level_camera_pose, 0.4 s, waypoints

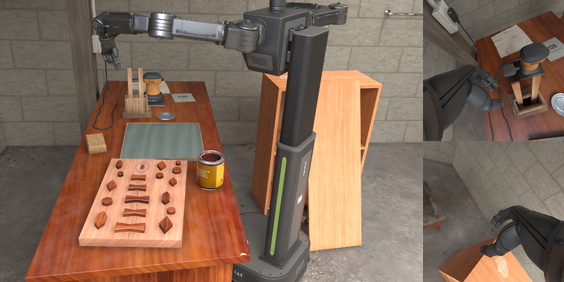R 298 491 2271, 0 100 0, -50 0 87, 50, tips 13 8 105, 20 70 105, 6 71 106, -9 34 55, -18 33 50. L -381 510 1737, 35 91 -22, 34 -35 -87, 25, tips 12 -21 104, 20 -58 106, 5 -58 105, -8 -34 55, -18 -33 50. Base. Camera 720, 2 44 90, 100 -4 0
R575623818500600500450500587050t500500500i500500500m500500500r500500500l500500500 L405628684535591478534465413025t500500500i500500500m500500500r500500500l500500500 B500500500

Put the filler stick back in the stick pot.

R574623818499600500450500587050 L404627684535591478535465413025t500501500i501500499r500500499l500501499
